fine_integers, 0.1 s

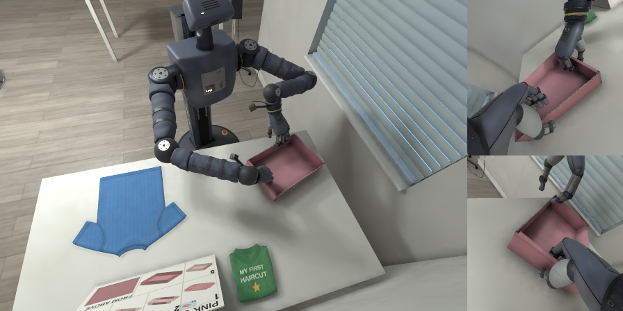R 590 -47 807, 0 0 -100, -8 100 0, 3, tips 14 40 122, 17 58 124, 4 59 124, -12 59 120, -28 57 109. L 482 106 881, 2 0 -100, -100 9 -2, 36, tips 15 -22 124, 21 -73 125, 4 -73 125, -13 -73 121, -27 -74 109. Base. Camera 856 -403 1677, -42 32 -85, 54 84 5
58995,-4722,80674,1264,-31358,35,327,1389,4030,12205,1659,5848,12434,361,5867,12389,-1168,5913,12050,-2773,5739,10892,48204,10572,88058,-21109,23114,-168,3597,1509,-2167,12393,2110,-7266,12498,369,-7261,12542,-1289,-7284,12141,-2714,-7442,10945,0,0,0

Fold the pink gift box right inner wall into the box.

59003,-4728,80561,1246,-31377,48,0,1789,6030,11305,1959,4348,11834,461,5267,12189,-1268,5813,12050,-2695,5627,10855,48198,10574,88056,-21108,23113,-169,3562,1512,-2210,12384,2150,-7348,12541,382,-7179,12567,-1286,-7290,12138,-2713,-7460,10945,-4,1,-1
